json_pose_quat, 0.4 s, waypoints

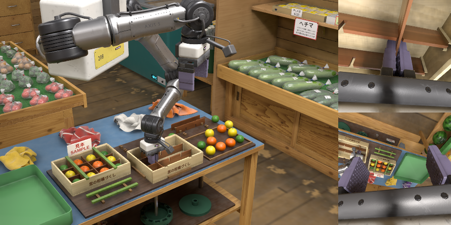R 537 -313 608, 0 0 -100, 0 -100 0, 94. L 218 77 46, 0 0 -100, -50 -87 0, 3. Base. Camera 901 -1306 1019, -36 82 -44, 92 40 0
{"right": {"position": [0.537, -0.313, 0.608], "rotation": [0.000, 1.000, 0.000, 0.000], "gripper": 0.094}, "left": {"position": [0.218, 0.077, 0.046], "rotation": [0.000, 0.966, -0.258, 0.000], "gripper": 0.003}, "base": [0.000, 0.000, 0.000]}

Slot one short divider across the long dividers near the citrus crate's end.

{"left": {"position": [0.218, 0.077, 0.045], "gripper": 0.015}}
